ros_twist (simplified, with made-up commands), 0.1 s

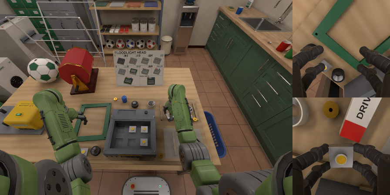R 524 -161 57, 0 0 -100, -95 -32 0, 38, tips 19 -27 146, 18 27 146, -18 27 146, -18 -27 146. L 406 402 146, 1 0 -100, 71 -70 0, 62, tips 18 39 147, 18 -39 146, -18 -39 147, -18 39 147. Base. Head 0 52. Camera 109 1 785, 62 0 -79, 0 -100 0

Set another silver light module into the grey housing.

right_twist: {linear: {x: -0.037, y: 0.095, z: 0.181}, angular: {x: 0.00, y: -0.02, z: -0.10}}
right_gripper: {position: 0.023}
right_thumb: {thumb_x: 0.000, thumb_y: 0.000, thumb_z: 0.000}
right_index: {index_x: 0.000, index_y: 0.010, index_z: 0.010}
right_middle: {middle_x: 0.000, middle_y: 0.000, middle_z: 0.000}
right_ring: {ring_x: 0.000, ring_y: -0.011, ring_z: 0.010}
left_twist: {linear: {x: 0.000, y: 0.000, z: 0.000}, angular: {x: 0.00, y: 0.00, z: 0.00}}
left_gripper: {position: 0.062}
left_thumb: {thumb_x: 0.000, thumb_y: 0.000, thumb_z: 0.000}
left_index: {index_x: 0.000, index_y: 0.000, index_z: 0.000}
left_middle: {middle_x: 0.000, middle_y: 0.000, middle_z: 0.000}
left_ring: {ring_x: 0.000, ring_y: 0.000, ring_z: 0.000}
cmd_vel: {linear: {x: 0.000, y: 0.000}, angular: {z: 0.00}}
head: {pan: 0.00, tilt: 0.00}
